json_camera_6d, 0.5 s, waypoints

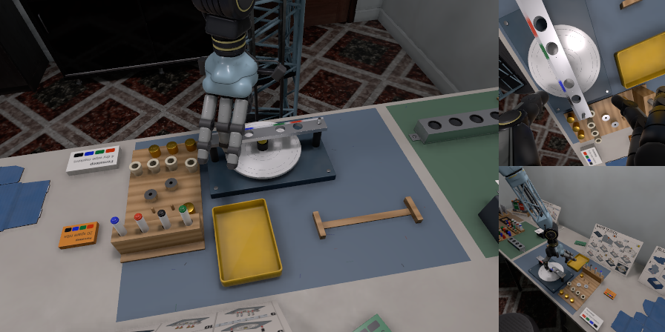R -27 -90 707, 5 68 73, -27 71 -65, 115, tips 0 -73 176, 30 125 157, 0 65 178, -30 124 157. Base. Camera 620, -6 -64 -77
{"arm": {"position": [-0.027, -0.090, 0.707], "rotation": [0.961, 0.168, -0.221, -0.273, 0.710, -0.649], "gripper": 0.115, "thumb": [0.000, -0.073, 0.176], "index": [0.030, 0.125, 0.157], "middle": [0.000, 0.065, 0.178], "ring": [-0.030, 0.124, 0.157]}, "base": [0.000, 0.000, 0.000]}

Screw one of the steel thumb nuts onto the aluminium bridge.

{"arm": {"position": [-0.125, -0.047, 0.691], "rotation": [0.591, 0.589, -0.551, -0.806, 0.456, -0.377], "gripper": 0.080, "thumb": [0.000, -0.058, 0.176], "index": [0.030, 0.124, 0.156], "middle": [0.000, 0.043, 0.178], "ring": [-0.030, 0.124, 0.157]}, "base": [0.000, 0.000, 0.000]}
